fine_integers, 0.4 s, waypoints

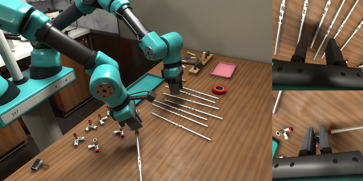R 761 -69 78, 32 24 -92, 53 -85 -4, 12. L 814 185 76, 22 -9 -97, 8 -99 11, 40. Camera 1027 -472 533, -44 70 -55, 87 49 -8
76100,-6903,7757,-28323,-8021,-5661,1160,81419,18477,7607,30161,1455,3345,3991

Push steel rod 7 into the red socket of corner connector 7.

76909,-7791,3214,-28755,-8341,-6013,0,83721,21563,6287,30505,-678,6510,3991
